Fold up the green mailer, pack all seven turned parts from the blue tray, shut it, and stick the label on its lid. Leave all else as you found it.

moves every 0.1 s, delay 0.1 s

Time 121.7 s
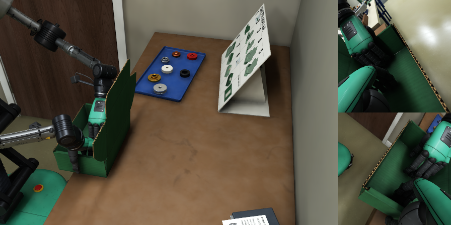C540 R432714440495598480526521594030t515529623i521573625m505575625r488583621l472572609e354651397 L439715477501600499513501599057t516490624i521418625m504420625r487417621l473415609e387665560

R501501500499498501500i500496500
R501501500499497501500
R501501500499497500500m500498500r500499500
R500501500499497500500t500501500l500499500
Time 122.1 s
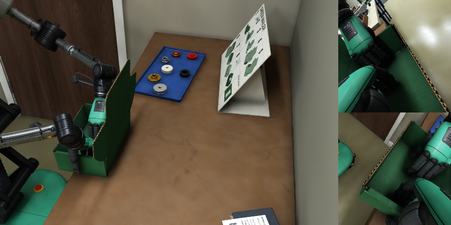C540 R432714440495597478523522595028t515529623i521572625m504574625r488582621l472571609e355650398 L439715477501600499513501599057t516490624i521418625m504420625r487417621l473415609e387665560

R500501500t500502500
R501501500500499501500i500496500
Rr500499500l500499500
Rt500503500i500495499m500498500
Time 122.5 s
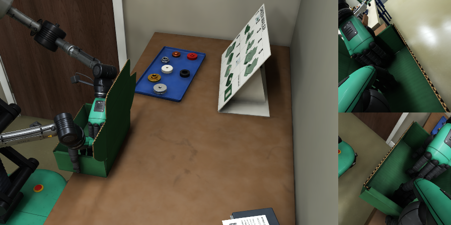C540 R432714440495597478521523595028t515529623i521571626m504573625r488581621l472569609e356650398 L439715477501600499513501599057t516490624i521418625m504420625r487417621l473415609e387665560

Rt500505499i500495499l500499500
R500501499502500500500t500506499i500494499m500497500r500499500l500499500
R500501497507500499500t501507498i500493499
R500501495511500498500t501508498i500492499m500497499r500499500l500499500
R500501493512500497500t501509498i500491499m500496499r500499500l500498500
